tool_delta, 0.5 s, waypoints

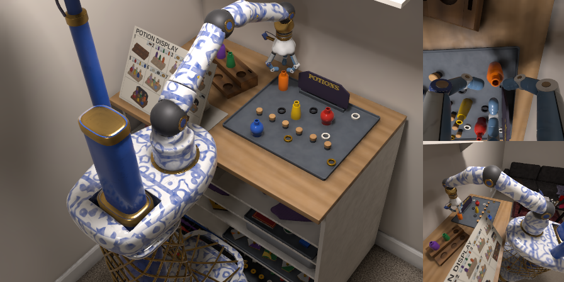R 185 1304 1662, 1 100 0, 96 -1 29, 36, tips 0 -26 133, 22 13 133, -22 13 133. Base. Camera 1409, -5 71 70, 100 7 0

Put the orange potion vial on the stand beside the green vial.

R503504526499501499499t500500500i500500500m499500500 B500500500
